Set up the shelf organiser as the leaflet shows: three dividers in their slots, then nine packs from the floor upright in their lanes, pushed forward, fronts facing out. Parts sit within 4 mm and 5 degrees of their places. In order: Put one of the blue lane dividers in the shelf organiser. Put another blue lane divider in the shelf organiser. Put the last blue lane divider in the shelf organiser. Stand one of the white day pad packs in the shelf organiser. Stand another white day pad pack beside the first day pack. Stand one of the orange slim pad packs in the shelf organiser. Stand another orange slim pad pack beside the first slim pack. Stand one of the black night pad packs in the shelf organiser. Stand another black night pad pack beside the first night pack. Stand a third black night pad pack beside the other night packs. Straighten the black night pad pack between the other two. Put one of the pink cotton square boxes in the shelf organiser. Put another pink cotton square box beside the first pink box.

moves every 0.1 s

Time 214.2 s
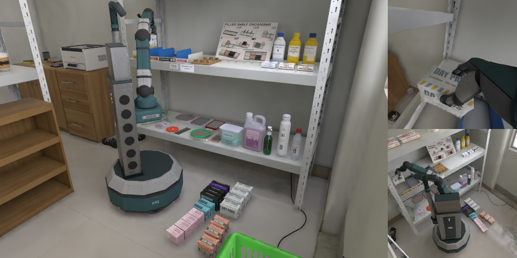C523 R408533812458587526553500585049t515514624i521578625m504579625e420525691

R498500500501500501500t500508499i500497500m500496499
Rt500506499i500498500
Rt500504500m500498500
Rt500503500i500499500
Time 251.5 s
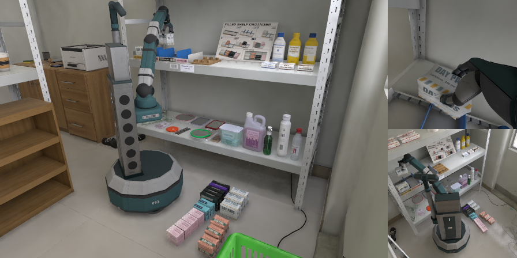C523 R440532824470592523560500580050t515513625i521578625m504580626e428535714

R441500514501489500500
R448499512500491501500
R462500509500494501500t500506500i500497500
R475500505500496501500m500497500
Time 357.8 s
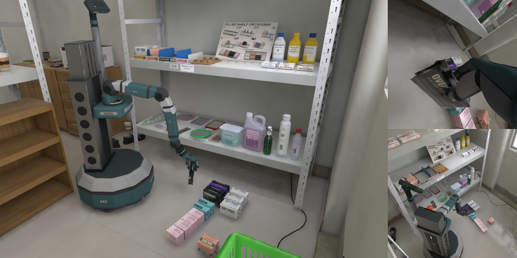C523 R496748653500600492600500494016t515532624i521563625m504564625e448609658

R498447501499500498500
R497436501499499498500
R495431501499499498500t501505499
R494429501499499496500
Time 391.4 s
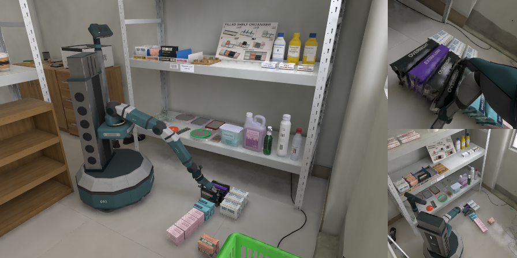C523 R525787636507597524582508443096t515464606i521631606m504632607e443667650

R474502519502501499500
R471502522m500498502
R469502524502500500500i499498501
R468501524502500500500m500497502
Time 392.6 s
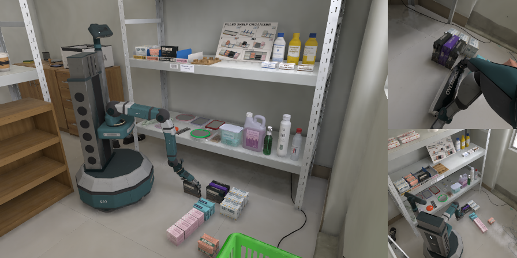C523 R493785658512595530582508443096t515464606i521629607m504630609e448648657

R502479500497496500500t500504505i500494506m500492506
R506478497492489501500t500512510i500489510m500487510
R507481496486482502500i500489509m500488509
R506487497481474503500t500511507i500487509m500488508
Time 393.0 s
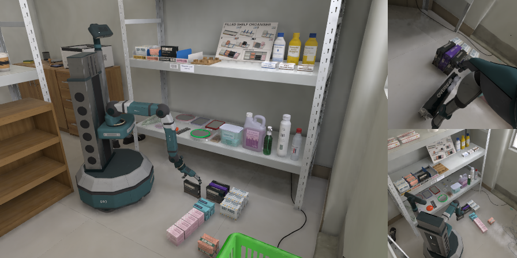C523 R495776656506598517592501460096t515474615i521619616m504618618e449639657

R504493500477468504500t500507504i500486509m500488508
R502498503475465503500i500488507m500489506
R500500505474464501500t500504502i500487505m500488503
R499501505473465498500t500504503i500487503m500487501
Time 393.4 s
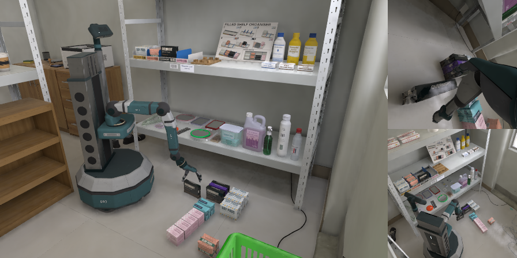C523 R496775655504598481599499511096t515481619i521603625m505603625e449637660

R497502505473466495500t500507504i500490501m500487500
R496503504473470492500t500508504i500488500m500487500
R496503503474474489500t500513504i500490500m500495500
R496503502476478487500t500512502i500496500m500495500
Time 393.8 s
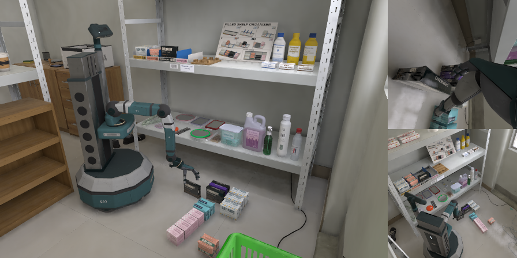C523 R495776656531582452585499552083t515491624i521589626m505591625e449642664

R496503502479483487500t500510501i500497500m500497500
R497503501485488490500t500512500
R498502501490493493500t500502500i500497500
R499501500t500506501i500495500m500497500
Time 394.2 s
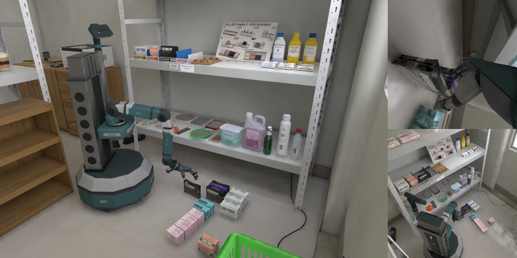C523 R495776656549566443576500565071t515501624i521587625m505588625e449650665

R500500500499499499500t500501500i500499500m499500500
Rt500506500i500498500m500499500
R500500500500500500500t500502499i500503500m500501500
Rt500499500i500502500
Rt500501500
Rt500501500i500501500
hold
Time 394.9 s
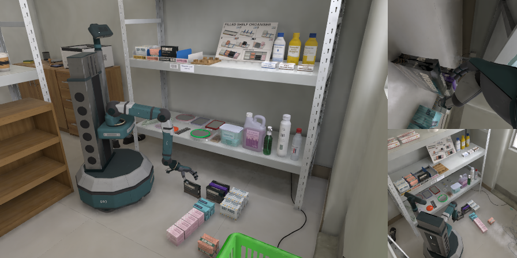C523 R495776656549566443576500565066t515506624i521587626m504587625e449650665

R500501500
R500503501
R500507502
R500513502500499500500
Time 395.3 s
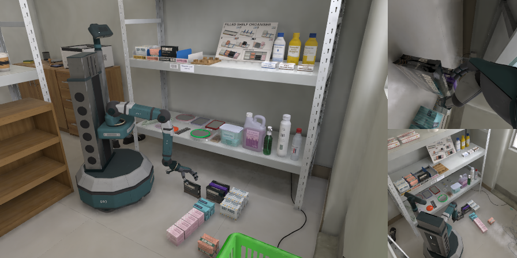C523 R495778656549566443576500565066t515506624i521587626m504587625e449651665

R500518502t500505500i500496500m500495500
R501520502
R501519502t500505500i500496500m500495500
R500515501t500505500i500495500m500495500
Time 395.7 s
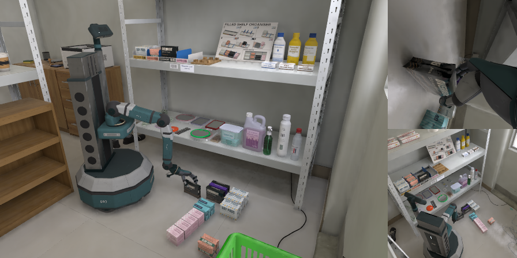C523 R495787657549566443575500566057t515511624i521583626m504582625e447660666

R500509501t500501500i500499500m500499500
R500504501t500505500i500496500m500498500
Rt500509500i500491500m500490500
Rt500502500i500498500m500499500
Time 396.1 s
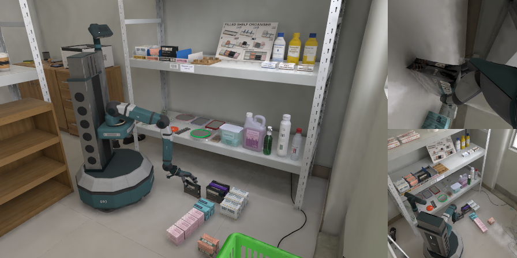C523 R495788657549566443575500566044t515517624i521576626m504576625e447662666

Rt500506499i500496499m500497499
Rt500503500i500494500m500495500
Ri500495500m500496500
Rt500503500i500496500m500496500
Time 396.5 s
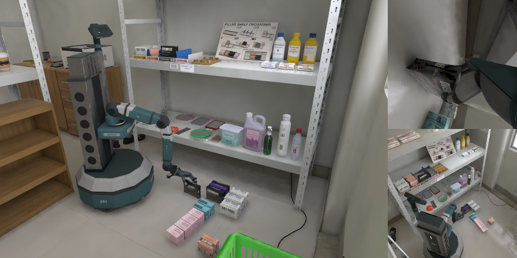C523 R495788657549566443575500566036t515521624i521572625m505573625e447662666

Rt499500500m499500500
Rt500504499i500497499m500499500
Rt500507499i500495499m500498500
R501499500503502502500
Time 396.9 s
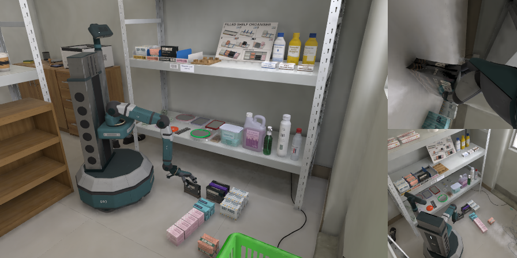C523 R495788657549566443575500566030t515524624i521568625m504572625e447662666

R502499500506504504500t500506499m500497499
R503498500512509508500i500497500
R504497500518514512500t500504500i500496500m500497500
R506496500522519513500
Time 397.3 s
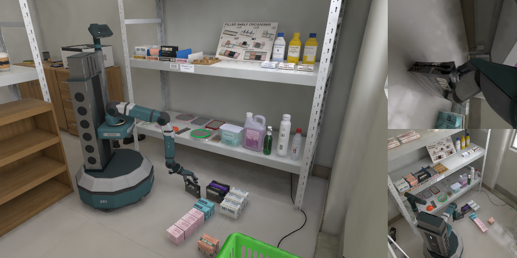C523 R496788658531583453585498553026t515527624i521567625m504569625e448656665

R507497499524523513500
R508497499525526511500m500497500
R507497499525529508500t500502500m500498500
R507498499525531505500t500501500i500498500
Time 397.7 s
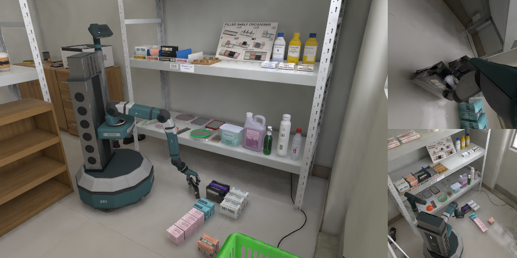C523 R498788658504598480599499515025t515526624i521566625m504568625e449650663

R506499498525532502500
R506499497524533498500
R505499497522530496500
R504500498515520497500t500502500
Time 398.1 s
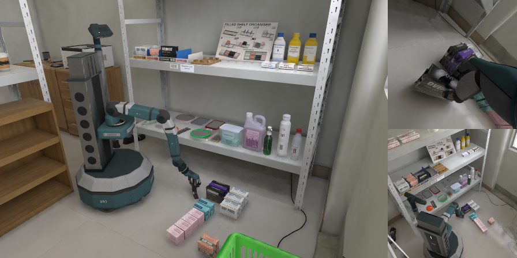C523 R501787658505599512595499470026t515525625i521566626m504567625e448650660

R503500500i500499500
R502500502496494502500t501500500i500501500m500501501
R502500504489484503500t501496500i500506500m500505501
R501500504488483503500t501494500i500508500m500508501
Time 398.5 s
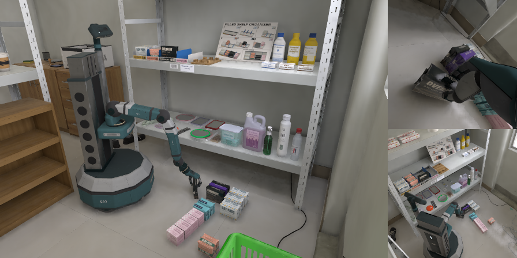C523 R501787659502600505598499481032t515522625i521569626m504570625e448650661

R500500502491487502500i500508500m500507500
R500500501495493501500m500505500
Ri500502500
Rm499500500
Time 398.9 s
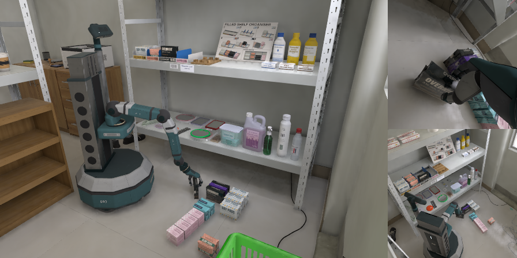C523 R501787659500600499600500490042t515519625i521576626m504576626e449650662

Rm500499500
hold
hold
R500500501498497501500
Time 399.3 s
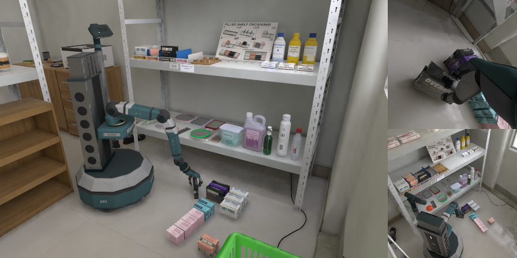C523 R501787659500600498600500490042t515519625i521576626m504575625e449650662

R501500502496494501500
R501499503495492500500
R500500503494491500500
R500500503494491500500
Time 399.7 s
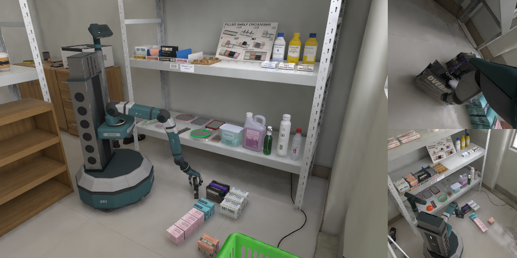C523 R501787660500600490600500503042t515519625i521576626m504575625e449650663

R501500503495493500500
hold
hold
hold
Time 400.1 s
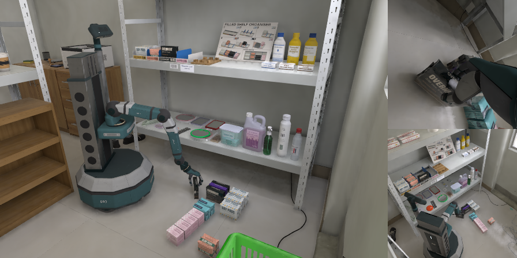C523 R502787660501599487600500507042t515519625i521576626m504575625e449650663

Rt500512500i500488500m500488500
Rt500505499i500497499m500498499
Rt500505500i500495500m500496500
Rt500502499i500497499m500499499
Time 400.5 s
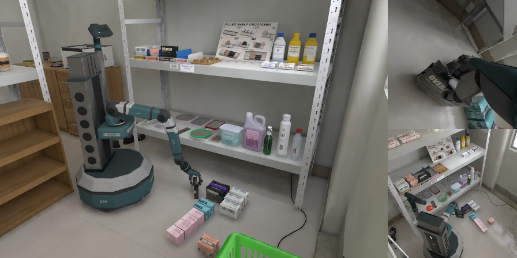C523 R502787660501599487600500507031t515524625i521571626m504571625e449650664

Rt500506499i500493499m500496500
Rt501510498i500492498m500495499
hold
hold
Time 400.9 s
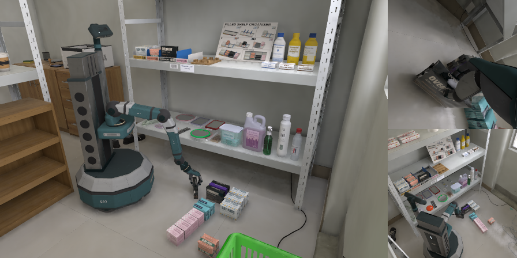C523 R502787660501599487600500507022t516529624i521566625m504566625e449650664

hold
Rt500505499
hold
R500497500t500505499i499496500
R500491500e500491500
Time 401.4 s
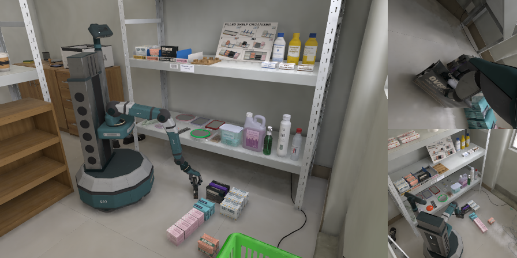C523 R502787660501599487600500507021t515530624i521565625m504566625e449650663

R500484500t500505499m500498500e500484500
R501478500t500506499i500495499e500478500
R500474500m500497500e501474500
R500475500e500475500
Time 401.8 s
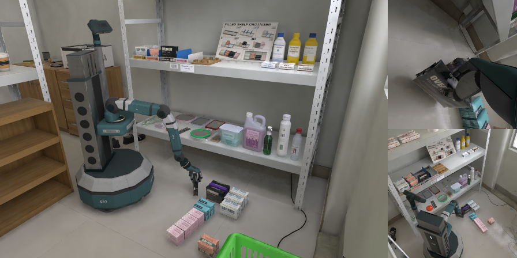C523 R502778660501599487600500507019t515531624i521564625m504566625e449641663

R500478500t500506499i500495499e500478500
R500479500500499501500m500497499e500479500
R500479500i500495499e500479500
R500479500500500500500t500507498i500495499m500497499e500479500
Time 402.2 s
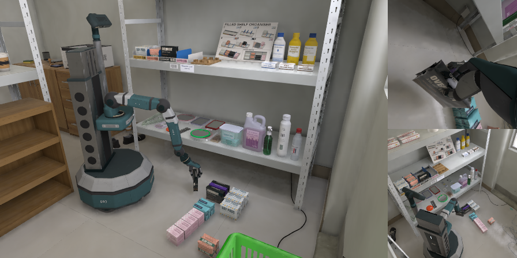C523 R502769660500599487600501508017t515531624i521563625m504564625e449631664

R500479500t500506498e500479500
R500479500e500479500
R500480500t500505499i500496499e500480500
R500481500e500481500
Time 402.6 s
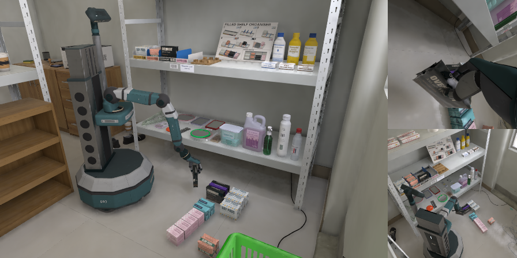C523 R502760660501599487600500508017t515532624i521563625m504564625e449622663

R500482500e500482500
R499482500t500505499e500482500
R500482500t500504499i500497499m500498500e500482500
R500483500t500503499e500483500
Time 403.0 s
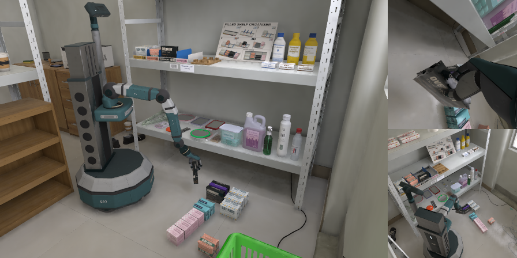C523 R502752660501599487600500508017t515531624i521563625m504564625e449615663

R500487500t500502500i500498500m500499500e499487500
Rt500502500e499494500
Rt500502500i500498500
hold
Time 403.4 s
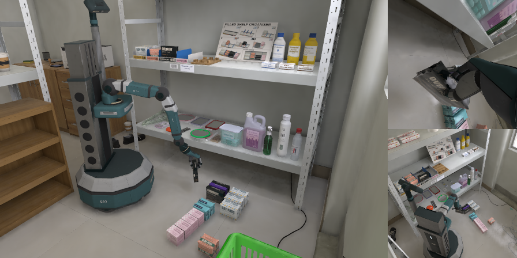C523 R502749660500599487600501508019t515529625i522563626m504564626e449612663

hold
hold
hold
hold
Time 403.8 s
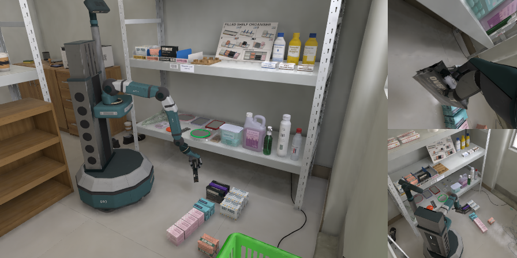C523 R502749660500599487600501508019t515529625i522563626m504564625e449612663

hold
R499490500
R499478501
R499461501500500499500
